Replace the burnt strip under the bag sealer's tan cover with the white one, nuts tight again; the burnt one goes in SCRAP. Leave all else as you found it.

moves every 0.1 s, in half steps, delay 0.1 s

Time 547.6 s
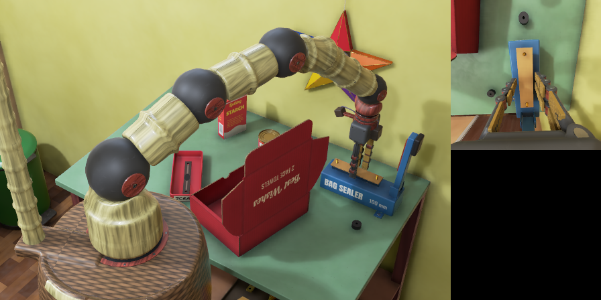C540 R591830625500600500556500583044e524700571

R498460496500494500500
R499444490501484498500
R494444478500474500500
R494448462500466500500
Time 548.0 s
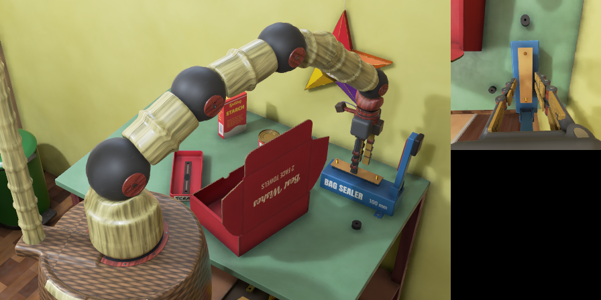C540 R591824625500600500551500586044e523695570

R495458449500462500500
R494472439500462500500
R492480433499462502500
R490488432499462502500
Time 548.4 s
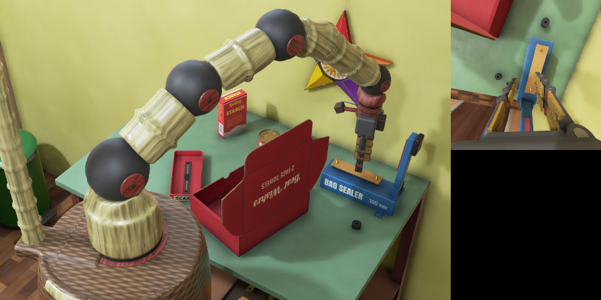C540 R591816615500600501528499596041e522684564

R491496431500460500500
R492506433500460500500
R493514436500462500500
R493528440500462500500
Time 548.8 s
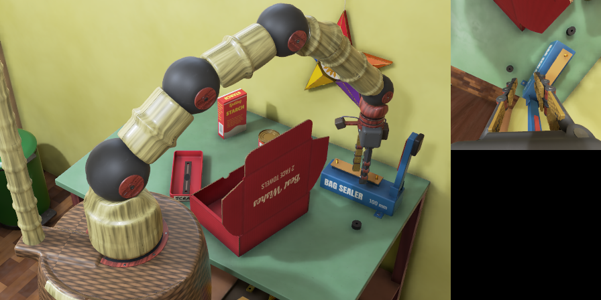C540 R590816602500600501501499600041e522678558

R493538448500462500500
R493548457498460499500
R495554469498460499500
R494560478500462500500
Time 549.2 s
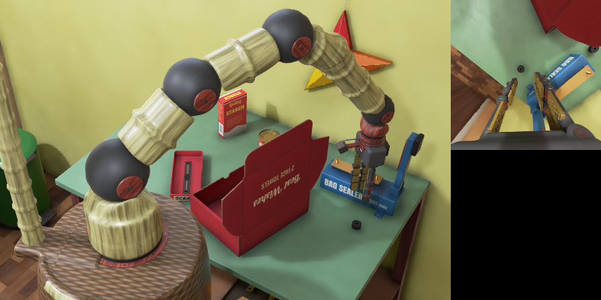C540 R589824592500600501474499597041e525680554

R496562484500462500500
R497554489501466498500
R497542494501472498500
R497528498501484498500
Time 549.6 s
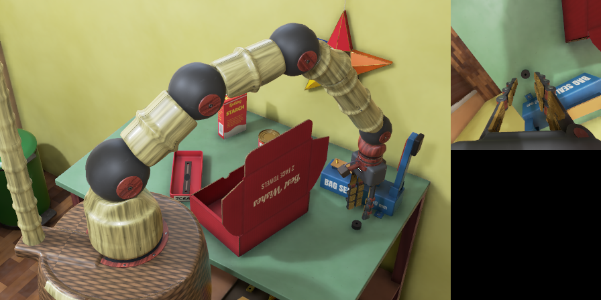C540 R589836588500600500449500586041e528688554

R497516498500492500500
hold
hold
R498496499
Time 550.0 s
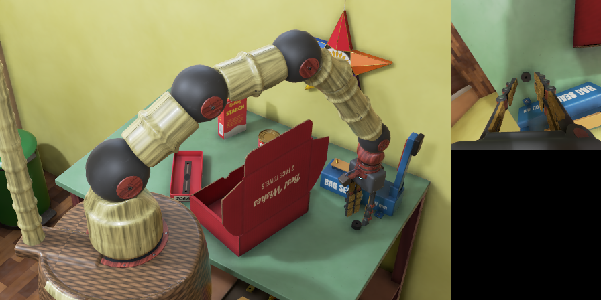C540 R588841588500600500443500582041e529692554

hold
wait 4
R497500498501492498500
R495506497501486498500
R493514496500480500500
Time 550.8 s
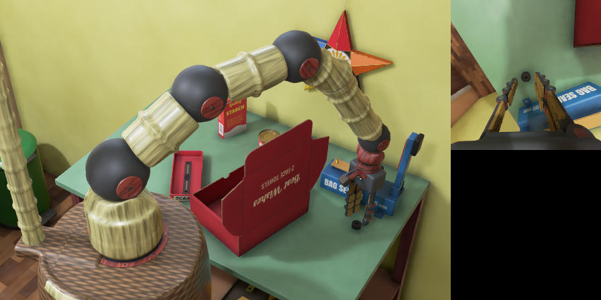C540 R589841588500600500441500581041e529692555

R493516496500478500500
R495518497500480500500
R497518498500488500500
R497518498
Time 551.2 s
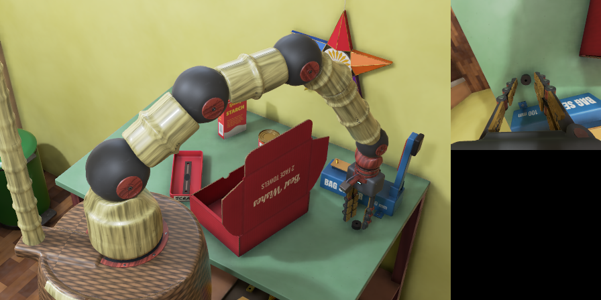C540 R588845588500600500431500572041e530694555

R497512498500500500478
R498504499501500498500
hold
hold
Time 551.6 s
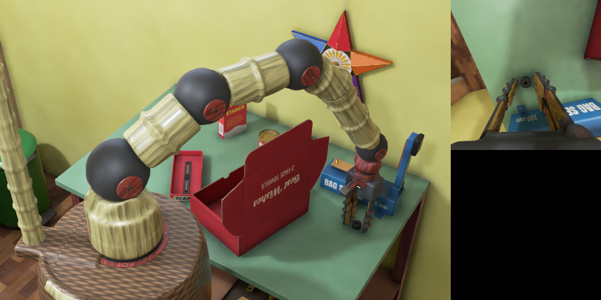C540 R588849588500600500429500571041e531697555

hold
hold
hold
hold
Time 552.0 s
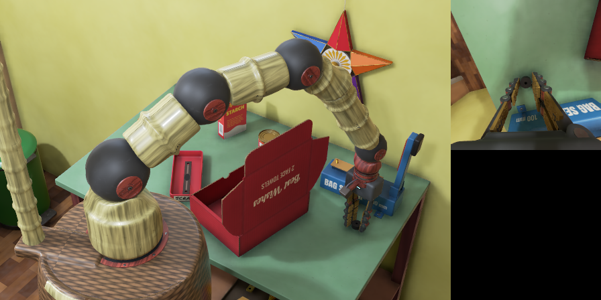C540 R588849588500600500429500571027e531697555

hold
R497496498500500500492
hold
hold
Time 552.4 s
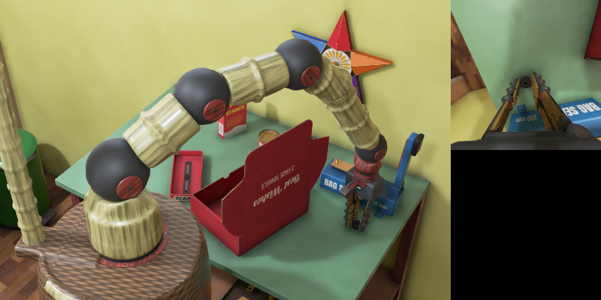C540 R588849588500600500429500571026e531697555

R498478499500494500500
R497458501500486500500
R501434503500474500500
R499426502500466500500
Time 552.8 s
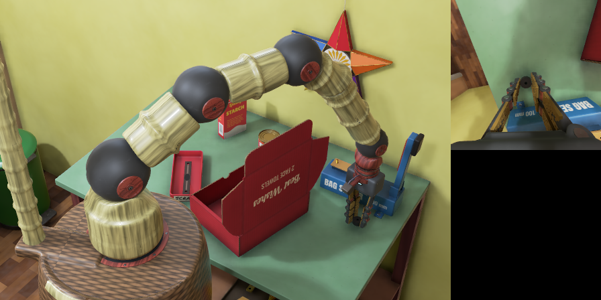C540 R588844588500600500425500566026e530694555

R505420507500460500500
R505422512500460500500
R511424520500458500500
R516428528502458501500
